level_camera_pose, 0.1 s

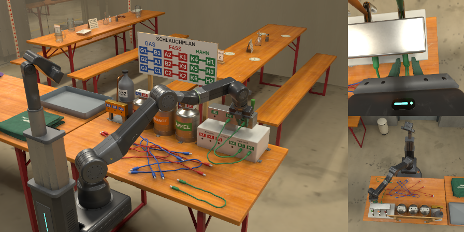R 347 891 1762, 20 92 32, 85 -1 -52, 30. Base. Camera 1099, 0 43 90, 100 1 0
R587723690520592532585499448030 B500500500

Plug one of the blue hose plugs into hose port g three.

R586719689520592532585499448034
